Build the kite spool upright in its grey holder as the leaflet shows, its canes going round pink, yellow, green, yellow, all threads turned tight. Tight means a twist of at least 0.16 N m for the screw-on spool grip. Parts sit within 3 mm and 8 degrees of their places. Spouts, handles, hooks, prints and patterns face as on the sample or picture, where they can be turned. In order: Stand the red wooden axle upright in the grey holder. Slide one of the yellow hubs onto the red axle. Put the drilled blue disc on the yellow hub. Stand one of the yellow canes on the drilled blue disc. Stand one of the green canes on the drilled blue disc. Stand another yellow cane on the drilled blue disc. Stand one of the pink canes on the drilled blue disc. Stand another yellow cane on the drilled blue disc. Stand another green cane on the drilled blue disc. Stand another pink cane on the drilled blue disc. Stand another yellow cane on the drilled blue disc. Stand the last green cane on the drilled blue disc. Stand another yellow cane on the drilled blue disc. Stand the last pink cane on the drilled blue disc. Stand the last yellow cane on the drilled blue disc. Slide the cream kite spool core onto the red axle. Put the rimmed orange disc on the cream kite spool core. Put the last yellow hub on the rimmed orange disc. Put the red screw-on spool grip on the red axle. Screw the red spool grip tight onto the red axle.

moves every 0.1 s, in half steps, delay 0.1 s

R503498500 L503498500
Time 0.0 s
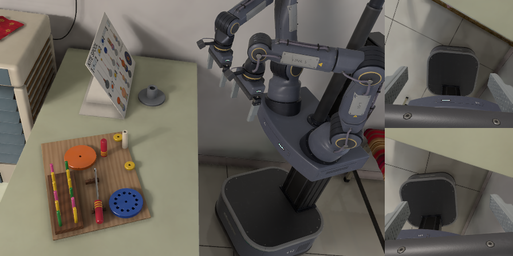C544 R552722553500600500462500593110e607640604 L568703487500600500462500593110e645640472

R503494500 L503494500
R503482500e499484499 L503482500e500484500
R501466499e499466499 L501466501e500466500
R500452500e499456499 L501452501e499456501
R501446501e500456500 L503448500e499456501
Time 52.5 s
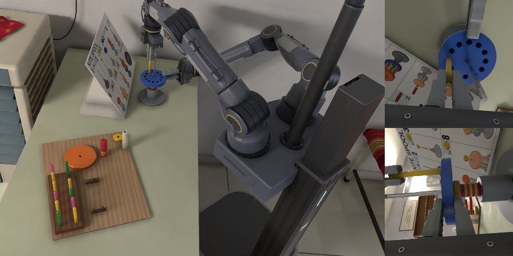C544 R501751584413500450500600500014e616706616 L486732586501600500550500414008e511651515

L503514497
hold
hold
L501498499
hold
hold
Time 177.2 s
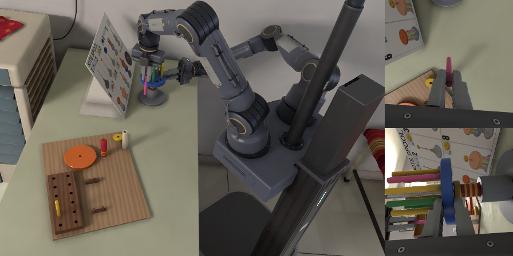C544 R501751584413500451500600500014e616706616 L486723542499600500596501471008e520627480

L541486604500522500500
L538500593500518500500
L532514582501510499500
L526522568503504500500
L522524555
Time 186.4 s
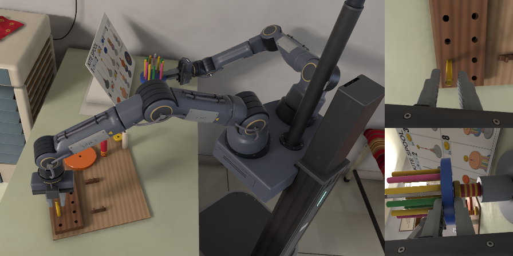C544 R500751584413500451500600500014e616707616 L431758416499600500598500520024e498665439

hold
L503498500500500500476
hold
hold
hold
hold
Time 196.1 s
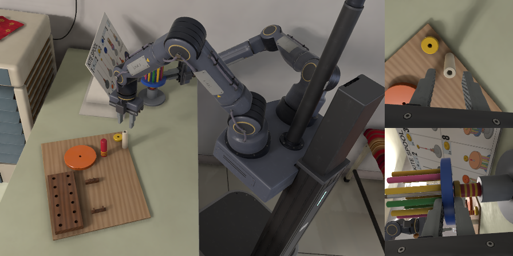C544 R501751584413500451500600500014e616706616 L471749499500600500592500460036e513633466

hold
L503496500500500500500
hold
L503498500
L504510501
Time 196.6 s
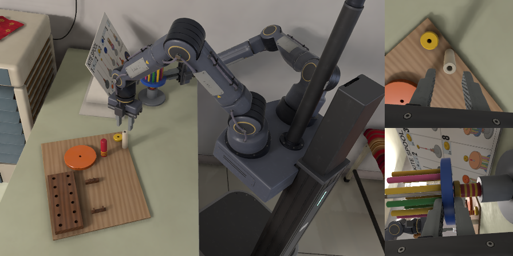C544 R501751584413500451500600500014e616706616 L471750498500600500592500461036e513633465

L504526501500498500500
L504534501
L503534500
L504532499499500501500
L503530497
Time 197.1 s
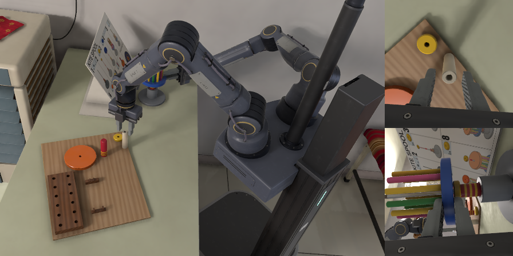C544 R501751584413500451500600500014e616706616 L471757499500600500592500462036e509636467

L503520500
hold
hold
L503498500500500500479
L503498500
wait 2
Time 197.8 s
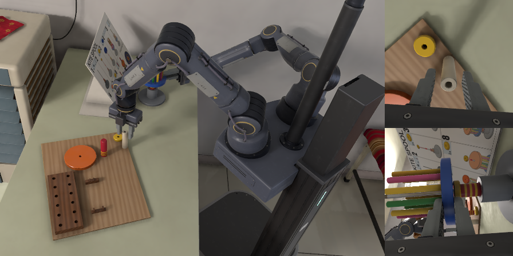C544 R501751584413500451500600500014e616706616 L471761499500600500592500462036e507639468

hold
hold
hold
L501498499500500500493
L501498499500500500504
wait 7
L503498500
hold
hold
L504468504
L506440511
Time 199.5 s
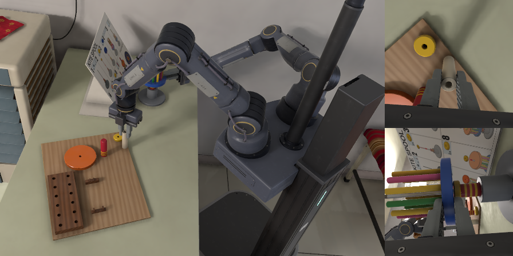C544 R501751584413500451500600500014e616706616 L471761499500600500592500462019e507639468

L513426530
L518432548
L522440563
L525444575
L526448576
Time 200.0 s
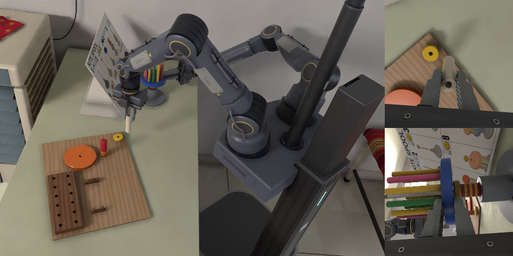C544 R501751584413500451500600500014e616707616 L474745508500600500592500462019e514631469

L526446579
L525448577
L525450577
L526452576
L525450577
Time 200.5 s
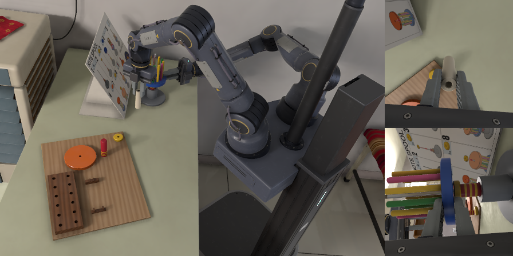C544 R501751584413500451500600500014e616707616 L480732528500600500592500462019e518629475

L525448577
L525448577
L526450576
L526450576
L526450576e496512544
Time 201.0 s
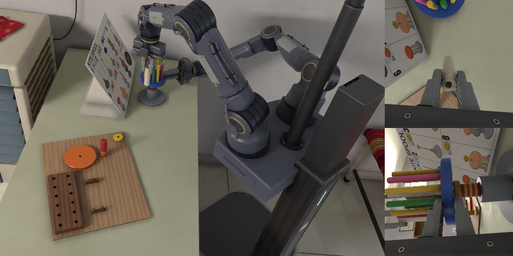C544 R501751584413500451500600500014e616706616 L487719549500600499592500462019e519629484

L525448577
L525448577
L525450575
L525454569
L520462556
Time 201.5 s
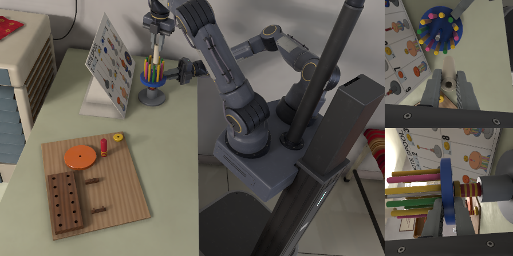C544 R501751584413500451500600500014e616706616 L493706569500600499592499462019e520632497

L512478531
hold
hold
hold
hold
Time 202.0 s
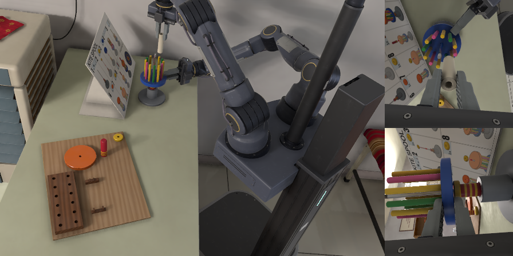C544 R501751584413500451500600500014e616706616 L495701577500600500592500462019e521633503

hold
L501500499
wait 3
L486504506
L473510510
L476516507
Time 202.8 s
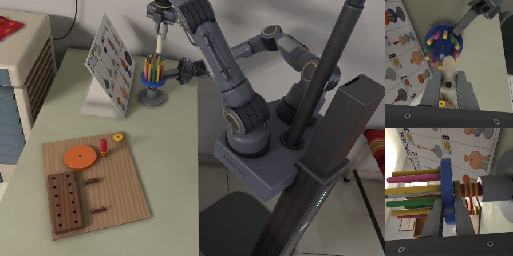C544 R501751584413500451500600500014e616706616 L493702578500600500592500462019e520634504

L489516503
L499516499
L501516499
L501510499
hold
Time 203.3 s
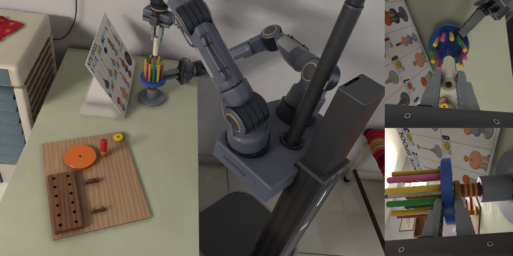C544 R501751584413500451500600500014e616706616 L491706579500600500592500462019e519637506

hold
hold
L503522497
L503546497
L501562499
L503562500
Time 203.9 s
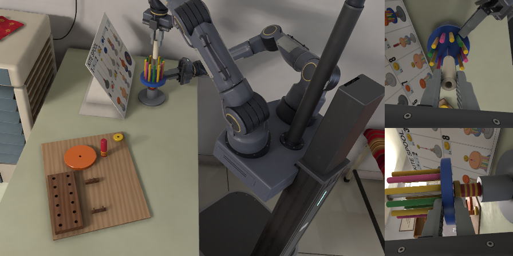C544 R501751584413500451500600500014e616706616 L491711579500600499592499462019e518638506

L504564499
L501564499
L501558499
L501548499
L501534499
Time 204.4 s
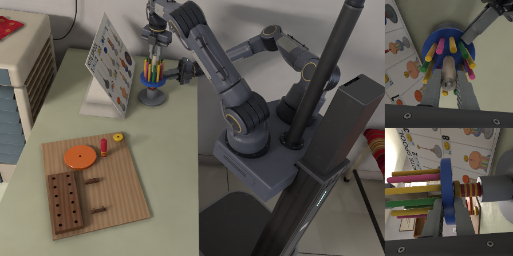C544 R501751584413500451500600500014e616706616 L491728579500600499592499462019e515642509

L501524499
L503512497
hold
hold
hold
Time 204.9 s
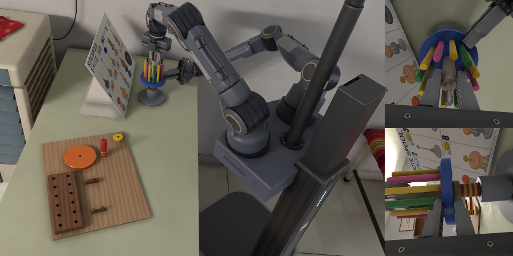C544 R501751584413500451500600500014e616706616 L491734579500600500592500462019e514644510

R501496499499500501522 L501500499500500500510
hold
hold
R501496499501500501500
hold
hold
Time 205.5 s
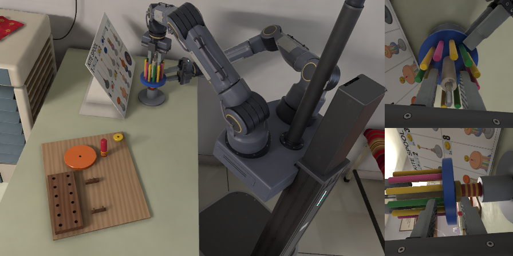C544 R501751584413500451500600500036e617706616 L491734579500600500592500462029e514644510

R506500500
R524500512
R544498524500500500530
R553492526508494500500
R551486522517488500500
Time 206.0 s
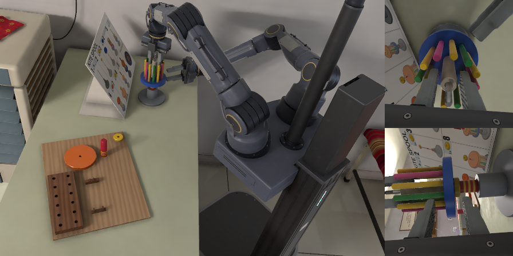C544 R507751587413500450500600501036e620706617 L491734579500600500592500462029e514644510

R537480514524484498500
R528476508530480498500
R521474504533478498500
R520474503533478498500
R520476503533478498500 L501498499
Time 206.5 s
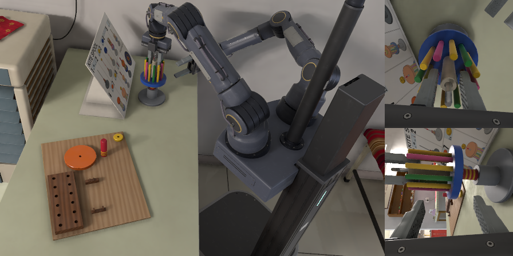C544 R515746590422515439499597525066e623691618 L491734579500600500592500462029e514644510

R521474504533478498500
R521476504531478500500
R520476505531478500500
R520476505533478498500
R520474505533478498500
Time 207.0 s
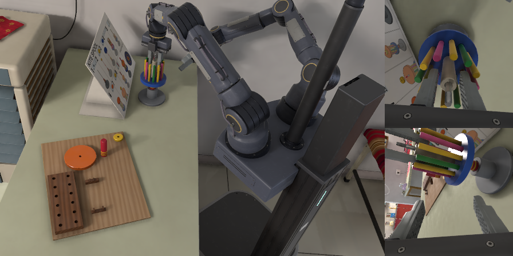C544 R520739592436535432492586551066e620675615 L491734579500600500592500462029e514644510

R521476507531478497500
R521476507531478497500
R521476507533478498500
R521474507533478498500
R521476510531478500500
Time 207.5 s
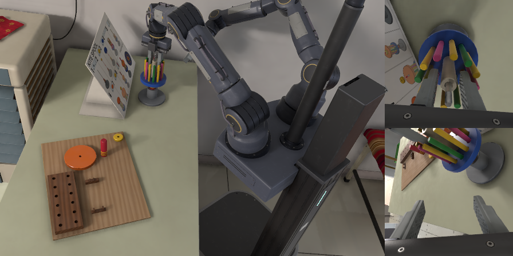C544 R526733594451558434481566572066e618659609 L491734579500600500592500462029e514644510

R521474510533478498500 L501494499
R521476510533478498500 L501472499
R520474508533478498500 L501448499
R520474508531478500500 L503432497
R520476511531480500500 L500430497501504499537
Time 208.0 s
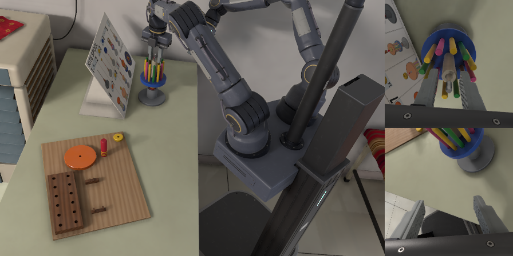C544 R530727597463574444467546583066e618650603 L491727579500600500592500462029e515642509

R521476512531480497500 L493444499507514496500
R520474511531478497500 L483464497511524491500
R520474511533478498500 L477478497514530491500
R519472513533478498500 L477486497514532491500
R519472513533478498500 L479488499514532491500
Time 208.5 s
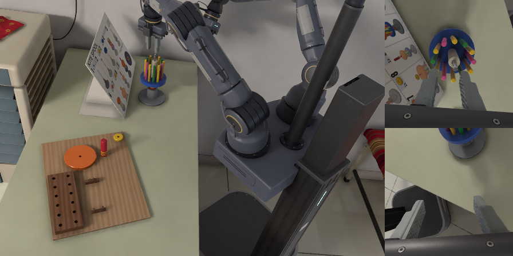C544 R536720601474589463450520584066e619639595 L487716579507599508582499443029e513641503

R520472514533478498500 L480490497515532490500
R520472514533478498500 L480490497515532490500
R517472511530480498500 L480492497514530491500
R511484506518488498500 L489494497508520494500
R506494503
